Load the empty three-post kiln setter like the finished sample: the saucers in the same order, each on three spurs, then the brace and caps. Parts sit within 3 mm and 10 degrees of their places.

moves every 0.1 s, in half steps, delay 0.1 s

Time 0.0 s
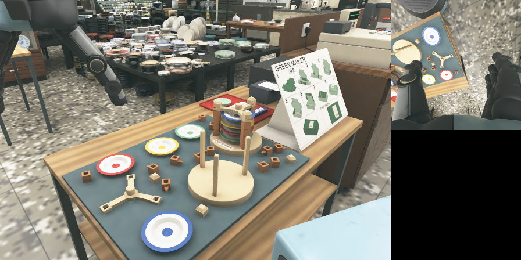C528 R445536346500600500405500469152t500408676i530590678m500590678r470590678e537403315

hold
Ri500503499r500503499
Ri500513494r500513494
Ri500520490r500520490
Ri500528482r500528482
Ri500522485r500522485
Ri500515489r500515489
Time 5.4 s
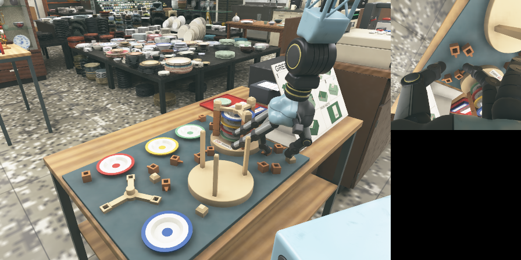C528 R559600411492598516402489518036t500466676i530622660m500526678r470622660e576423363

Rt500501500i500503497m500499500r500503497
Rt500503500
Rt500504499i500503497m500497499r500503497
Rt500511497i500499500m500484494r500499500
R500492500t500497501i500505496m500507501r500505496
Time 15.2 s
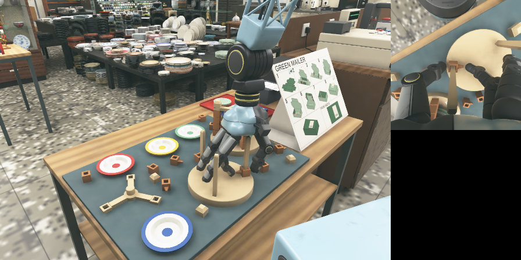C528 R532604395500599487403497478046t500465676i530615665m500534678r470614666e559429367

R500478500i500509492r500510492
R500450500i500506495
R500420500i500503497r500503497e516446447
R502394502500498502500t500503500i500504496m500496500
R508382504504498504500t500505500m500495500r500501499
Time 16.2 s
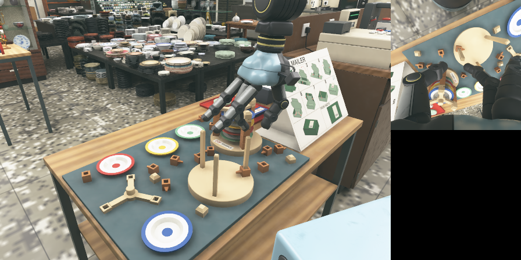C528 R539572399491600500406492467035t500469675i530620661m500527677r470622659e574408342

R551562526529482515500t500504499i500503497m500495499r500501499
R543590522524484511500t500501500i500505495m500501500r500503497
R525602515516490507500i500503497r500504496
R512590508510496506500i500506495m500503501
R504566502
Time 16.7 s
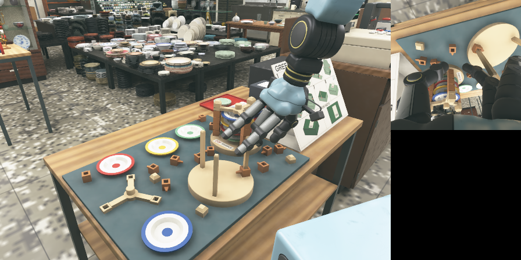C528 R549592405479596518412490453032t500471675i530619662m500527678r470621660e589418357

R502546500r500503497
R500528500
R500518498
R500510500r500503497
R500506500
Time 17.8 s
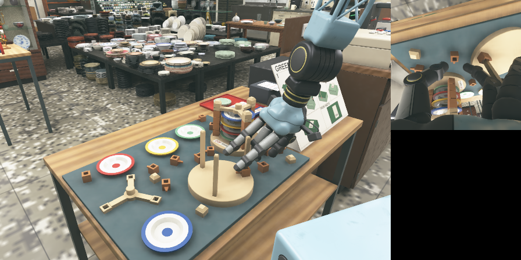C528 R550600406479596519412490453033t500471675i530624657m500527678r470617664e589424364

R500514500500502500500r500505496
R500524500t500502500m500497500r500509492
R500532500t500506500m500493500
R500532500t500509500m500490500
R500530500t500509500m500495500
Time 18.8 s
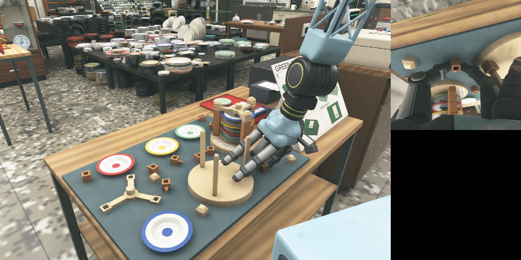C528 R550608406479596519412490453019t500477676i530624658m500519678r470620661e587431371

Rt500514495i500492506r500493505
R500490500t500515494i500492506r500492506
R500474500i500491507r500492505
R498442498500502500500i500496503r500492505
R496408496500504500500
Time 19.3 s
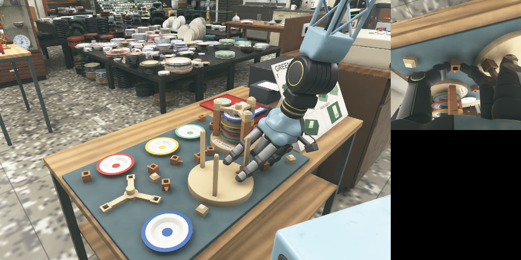C528 R550606406479596519412490453016t500478675i530609670m500517677r470611668e588429369

R488384490500508498500t500514495r500493504
R477382481498512498500
R467392473498516498500i500499500r500494503
R463416469498522498500
R459438465498524498500r500496502
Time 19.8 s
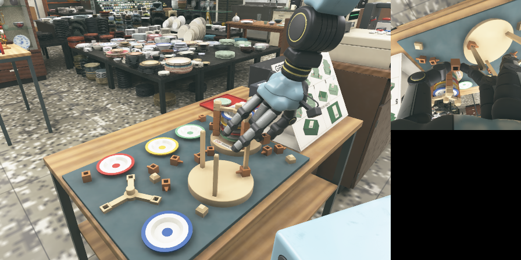C528 R546581402482596520408491461016t500478675i530608670m500517677r470601674e583410345

R453454464498526498500i500496502r500496501e439466430
R455462466498526498500i500493504e446474438
R463476467498522498500r500497501e448482452
R465490473498520498500i500494503e449490466
R467498475500518498500e451496474
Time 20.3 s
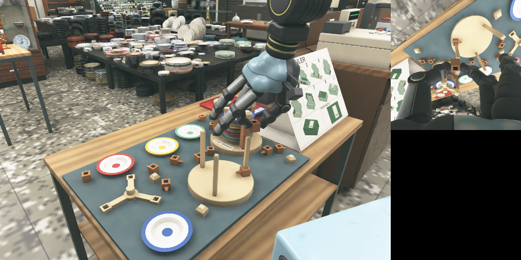C528 R535569394487597523402491482016t500478675i530602673m500517677r470596676e568401328

R469498473500518498500e453496474
R469496473500518498500i500497501e453496472
R467498473500520498500e455496472
R467500473500518498500e455498472
R469502473502518498500i500498501e455500474
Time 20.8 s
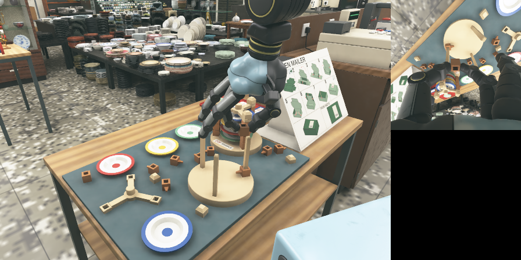C528 R527568387492597524400493498016t500478675i530596676m500517677r470595676e557400321

R467504473502518498500e455502474
R467504475502520498500e455504474
R467504475502520498500e455504474
R467502473502518500500
R467506471502518500500
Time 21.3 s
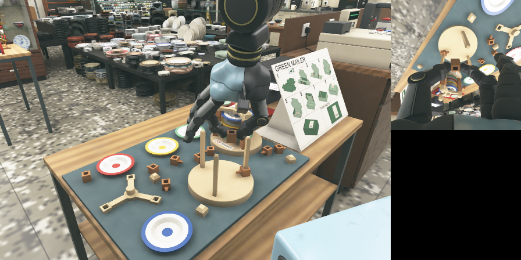C528 R518569380498597526401494516016t500478675i530595677m500517677r470595676e543400313

R465508471502520498500e457506476
R471508475502518498500e463508481
R481508485502512500500e474506489
R492506492e484504495
R498506498e490504500
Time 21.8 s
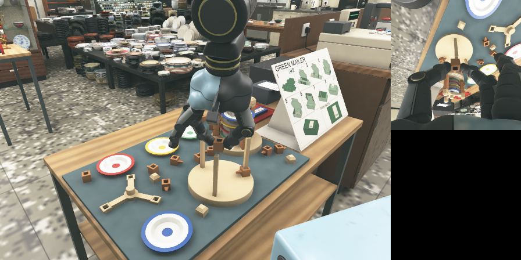C528 R512571375502596527404494529016t500478675i530594677m500517677r470595676e536401309

R500504500e496502502
Re498502502
R500500500
hold
hold
R500502500500502502500
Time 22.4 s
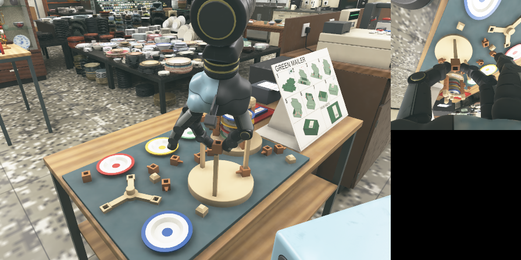C528 R511572374502596528405494529016t500478675i530594677m500517677r470595676e534402309

R500506498502504504500
R500512498502504506500
R498518498504502506500
R500530500
R500546500
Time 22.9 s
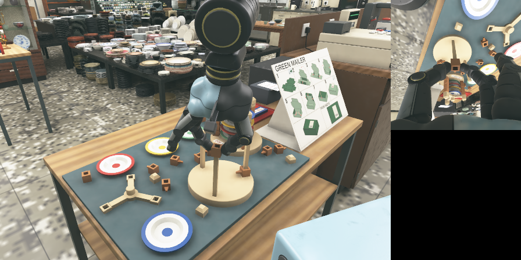C528 R511574374499596529406490531016t500478675i530594677m500517677r470595676e531403309

R500570500
R500588500t500513495m500482493
R500598498t500506498m500492497
R500598500t500499500m500499500
R502578498m500501500
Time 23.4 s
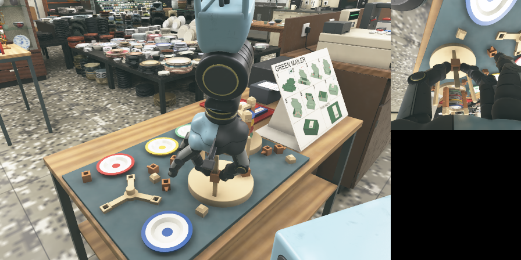C528 R511597374500596530406490531018t500478675i530594677m500519678r470595676e505421317

R502550498t500499500e455548522
R502522500t500499500e484520513
Rt500498500m500501500e496508506
R500502500t500494500i500506497m500506500r500505497
Ri500517491m500508499r500516491
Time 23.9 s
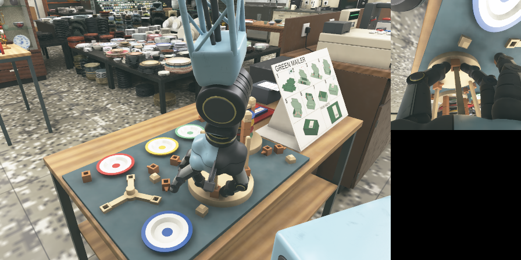C528 R511604374499595530406490531022t500475676i530594677m500520678r470595676e498428319

Rt500496500i500523486m500506500r500517491
Rt500499500i500521486r500521487
R500494500i500514490r500516489
R500480500i500509493r500512491
R500458500i500505496
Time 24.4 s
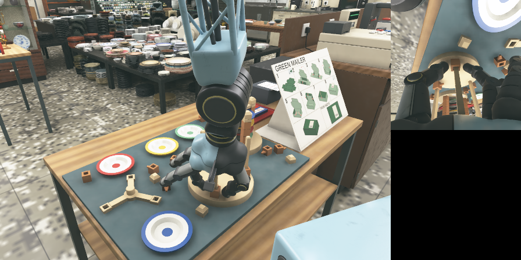C528 R511602374499595530406490531033t500471676i530622659m500527678r470622660e500426319

R500432500
R500412500i500501499r500501499
R498402500
R498400502
R492408504498498498500i500502498r500502498
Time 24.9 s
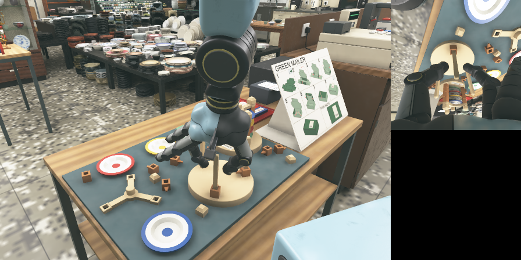C528 R511581374499595530406489531033t500471676i530623659m500527678r470623659e522408311

R482434511494492498500e590458501
R471460515490488498500e561480522
R461478519488484496500e539494533
R449492522486478497500e522506545
R441508526484474499500r500503497e502520562
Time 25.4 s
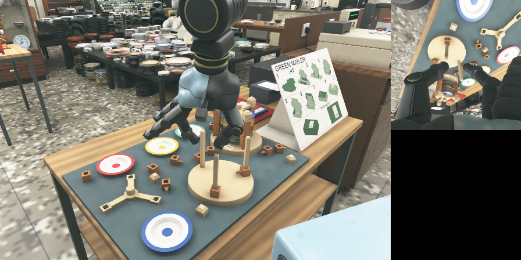C528 R503570378498597523402494520033t500471676i530623659m500527678r470623659e536403315

R433520530482472499500e487530569
R429534533480470499500e477542579
R425556533480468501500e472558599
R427580535480468503500e470574615
R443596528484476503500
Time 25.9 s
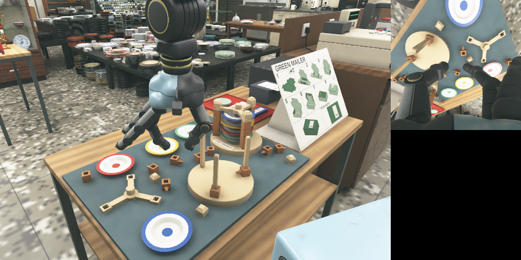C528 R485581385496600505400496495033t500471676i530623659m500527678r470622659e530415336

R465596517490484502500
R482578507496492504500
R494554504
R500532502
R500520500
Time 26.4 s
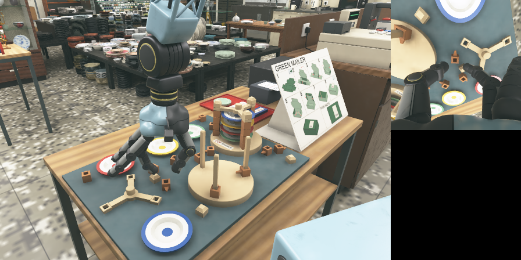C528 R480598388494600500401494487033t500471676i530623659m500527678r470622659e524428350

R500514498
hold
hold
R500500500
hold
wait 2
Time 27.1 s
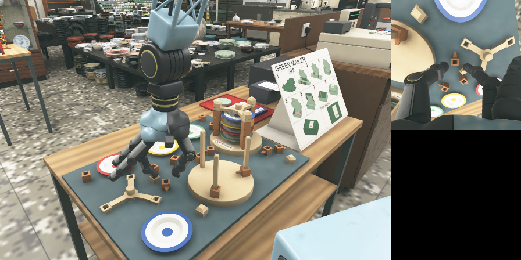C528 R480600388494600500401494487033t500471676i530623659m500527678r470622659e524429351

R500508500
R500518500t500501500i500502498m500498500r500502498
R502530500t500505500m500495500
R502534500t500508500m500491500
R500530502t500505500i500502498m500495500
R500522502t500505500m500495500
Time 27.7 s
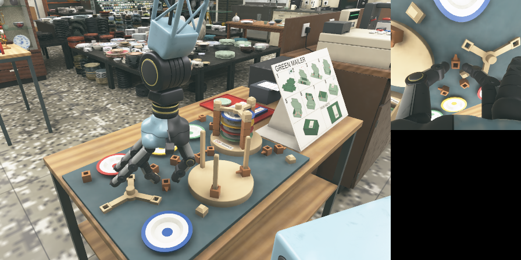C528 R480605388494600500401494487025t500474676i530622659m500523678r470621660e522433353

R502514500t500502500m500499500
Rt500505498i500501499m500491497r500502498
R500500500t500509496i500498502m500483493r500498501
R500496500t500513494i500494505m500477490r500494505
R500484500t500513495i500492506m500479491r500493506
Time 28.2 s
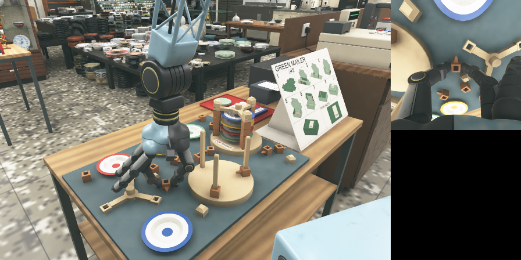C528 R480608388494600500401494487017t500478675i530620661m500519678r470618663e520435355

R502466500500498500500i500492506r500494504
R508432506500494500500i500494505r500495504
R518404511500488500500i500498502r500495503
R535386525500476500500i500499500r500494504
R553388534500464498500
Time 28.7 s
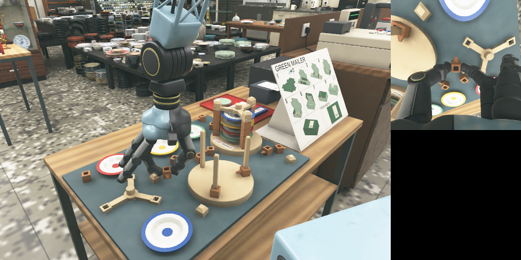C528 R482593389494600501402494482016t500479675i530609669m500518677r470609669e532423349

R568398546498452498500r500495503e598448486
R574408551498448498500
R574426551498448500500
R568446546500454500500
R549476532500466500500r500498501
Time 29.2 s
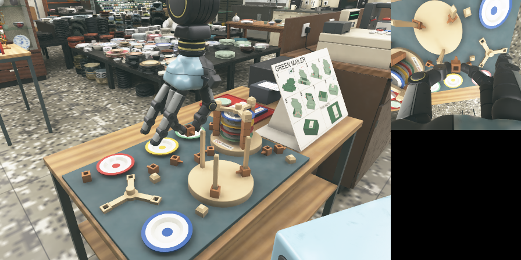C528 R497572399495600499415495447016t500479675i530602674m500518677r470603673e551414346

R529500521500478500500
R514514509498488498500
R506516506
R502510502i500506496r500498501
R500508500
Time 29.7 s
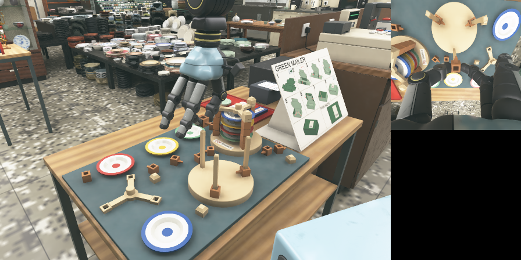C528 R505570404496600497427495432016t500479675i530602674m500518677r470602674e557414349

hold
R500502498
hold
hold
hold
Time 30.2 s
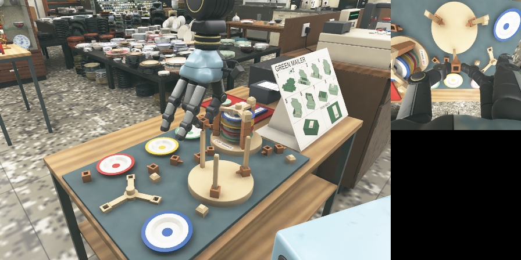C528 R505572404496600497426495433016t500479675i530603673m500518677r470600674e557415350

R500508500
R500520498
R500536498
R500550498
R502576500
R502598500t500510497i500504498m500484494r500499500
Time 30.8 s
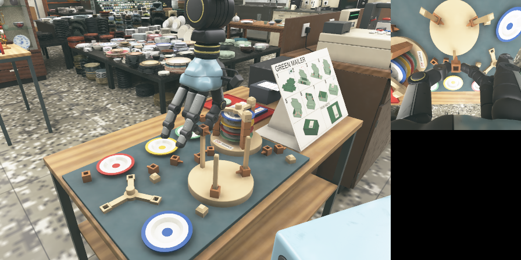C528 R505580404496600497426495433016t500479675i530603673m500518677r470600674e554420356

R502608500t500503499i500501499m500494498
R500600498t500499500i500501500m500501500r500501500
R500572498i500499501r500501500
R500544498t500499500m500501500
R502518500
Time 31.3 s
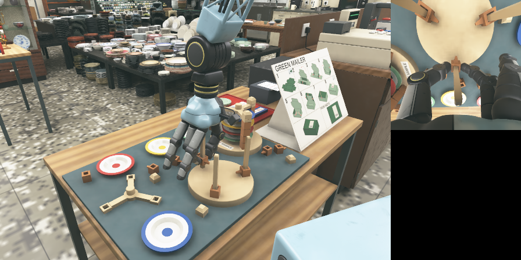C528 R505602404496600497426495433020t500477675i530604673m500520678r470601674e547432367

Rt500497500i500502499m500504500r500503498
Rt500494500i500508495m500506500r500510494
Rt500494500i500514490m500506500r500513491
Rt500496500i500511492m500503500r500514490
R500490500i500506495r500513490
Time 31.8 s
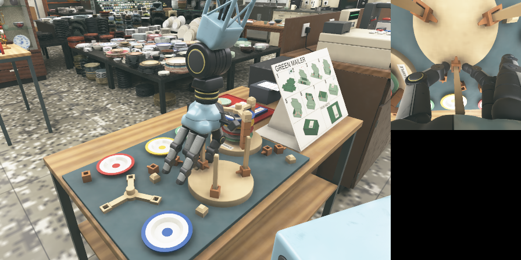C528 R505604404496600497426495433029t500473675i530610669m500525678r470608670e547433367

R500476500i500509492r500512491
R500448500i500509492r500509493
R500416500i500511491
R498390508500504500500t500496500m500504500e534436443
R497378522498508500500t500492500i500507494m500508500r500501499e534440441
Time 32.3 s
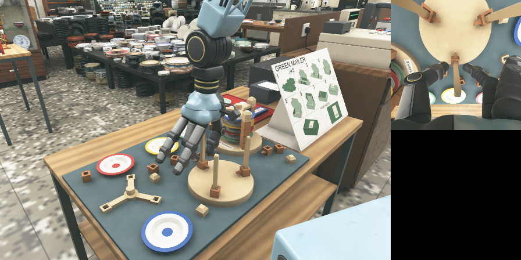C528 R505594404496600497426495433032t500471675i530618663m500526678r470623658e550427362

R492390552498518498500t500489500m500511500e523462461
R487414587496530496500t500488500m500512500e508492492
R480442613494540496500t500488500m500512500e489520522
R477464629494546496500t500488500m500512500
R479478635496548494500t500487500m500512500
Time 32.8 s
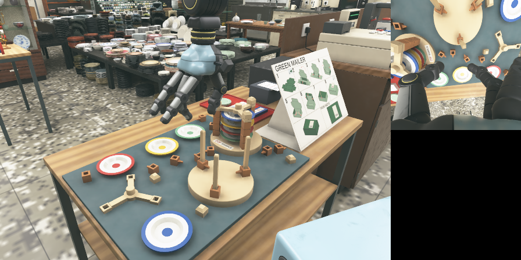C528 R502569422497600495413495451061t500457675i530625657m500541678r470624657e553422358

R479488637498548494500t500487500m500512500
R477508631498548494500t500487500m500512500
R480536623498546494500t500487500m500512500
R484572605498538496500t500487500m500512500
R487602581500528496500t500487500m500512500
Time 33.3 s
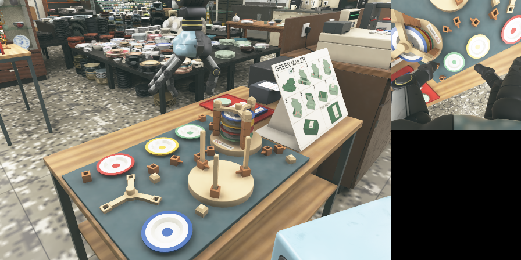C528 R497570454499600492400499490096t500440676i530625657m500559678r470624657e543444375

R492614552502518498500t500487500m500511500
R495608530502510498500t500491500
R499588514502504500500
R500564504t500498500
R500540500
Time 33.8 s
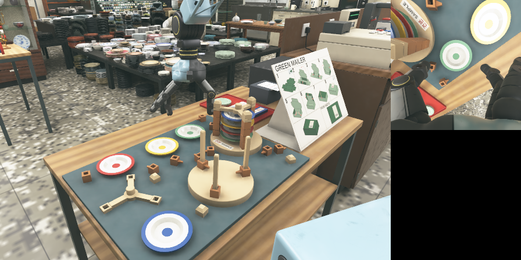C528 R496593464500600491400501502121t500427676i530625657m500571678r470624657e539461384

R500522498
R500514500
R500508500
R500504500
hold
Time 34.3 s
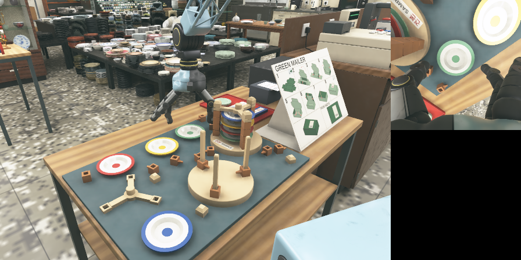C528 R496600464500600492400500502122t500426676i530625657m500571678r470624657e538465386

hold
hold
R500510500
R500522500
R500538500500502500500
R500542500t500503500m500499500
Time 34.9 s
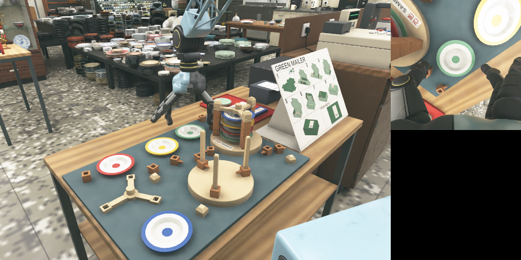C528 R496603465500600492400500502122t500426676i530625657m500571678r470624657e538467387

R502538500t500507500m500495500
R500528500t500510500m500492500
R502516500t500511500m500489500
Rm500489500
R502504500t500495500m500496500
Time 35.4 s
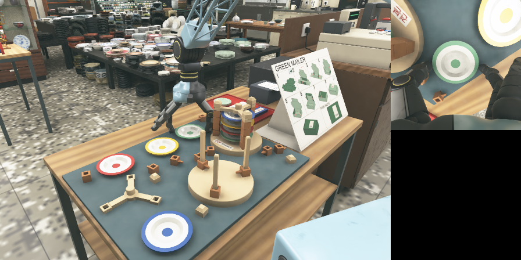C528 R496610465499600492400500503107t500435676i530625657m500565678r470624657e537471388

Rt500499501i500499501m500492501r500498502
Rt500504501i500495504m500486501r500493506
Rt500513501i500491508m500478500
Rt500513500m500478499r500492506
Rt500513500i500492506m500479499r500492506
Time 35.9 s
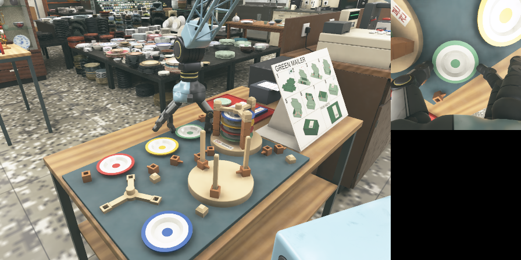C528 R496610465499600492400499503101t500435677i530618663m500560678r470618663e537471388

Ri500492506r500492506
R502502498t500513500i500492506m500479499r500492505
R502488498i500492505r500492505
R502468500i500495503r500492505
R500432500i500498501r500492505
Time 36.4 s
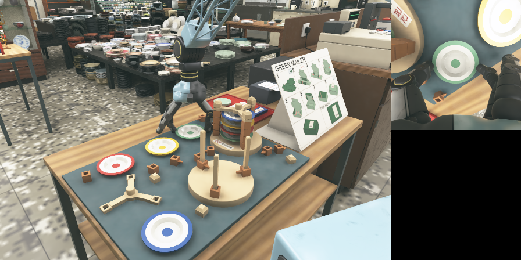C528 R496607465499600492400500503101t500435676i530606671m500559678r470606671e538469387

R500398500i500496502r500492504
R500374498
R504368494500504500500
R507372482500512500500i500496502r500496502
R511382466500522500500e510412446
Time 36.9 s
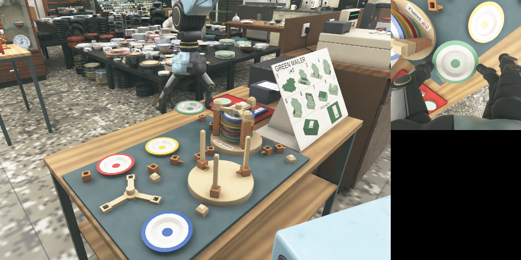C528 R496579463499600493400499506101t500436676i530602673m500559678r470598675e541451379

R518416439500534500500i500496502
R523452419500546500500
R530484403500556500500i500497501
R534498397500560500500
R536508391498562500500i500497501
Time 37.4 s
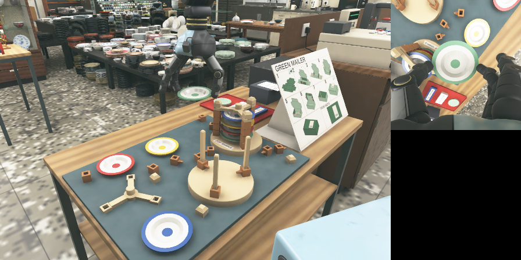C528 R502567443496600495411498545101t500435676i530597675m500559678r470595677e543429362

R534510391498564502500
R534508391498564502500
R534506391498564502500
R534508391496562502500
R536510393496562502500
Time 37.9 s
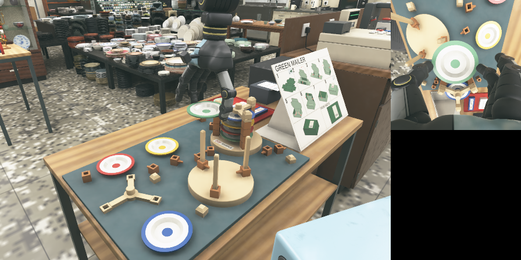C528 R510569418492600498444497583101t500435676i530596676m500559678r470595677e544417348

R532508399496558502500
R529508409496552502500
R521508429496540502500
R516508451496528502500
R509504470498518500500
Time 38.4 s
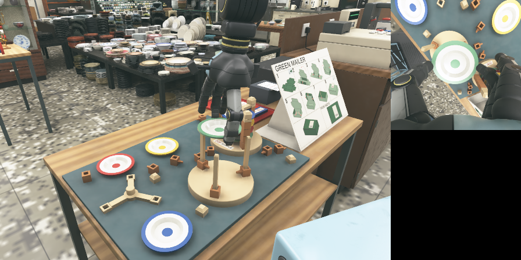C528 R517572395488599500488498599101t500435676i530596676m500559678r470595677e547408334

R505502482498512500500
R504502488
R504502494
R502502496500500500500
hold
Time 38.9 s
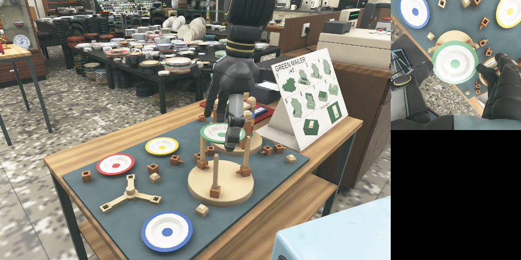C528 R518573392488599500493499600101t500435676i530596676m500559678r470595677e547407333

hold
hold
R500508500502500500500
R500522498506502500500
R500552496
R500578496
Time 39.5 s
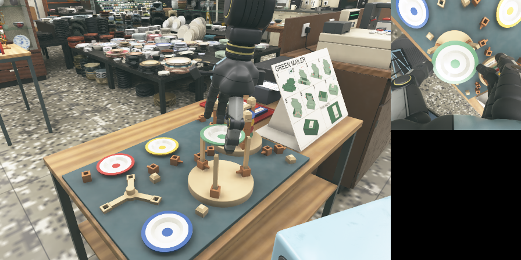C528 R518575392488599502494497600101t500435676i530596676m500559678r470595677e546408334

R502600500
R502604502
R502588500
R500564500t500510501i500499500m500485500
R500540500t500503500m500495500
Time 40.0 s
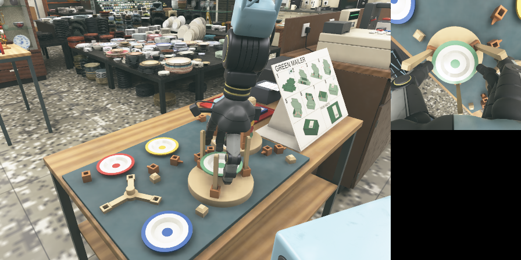C528 R518599392489599502494497600101t500435676i530596676m500559678r470595677e543423355

R500524498t500499500i500501500m500501500
R500512500i500501500
Rt500499500m500501500
Rt500499500
Rt500497501m500502500
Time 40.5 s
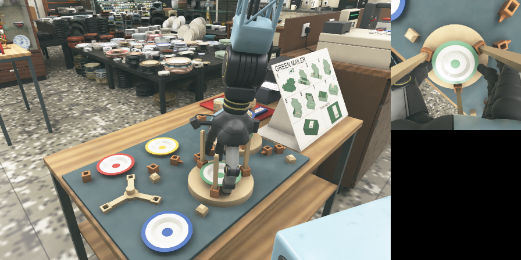C528 R518604392488599503494497600105t500433676i530596676m500561678r470595677e543425358

Rt500496501m500503500
hold
R500492500t500496500i500512494m500504500r500512493
R500476500t500495499i500517490m500507500r500517491
R500452508502496500500t500495499i500518489m500507500r500521487
R497424524502492498500i500515489r500516489e488454436
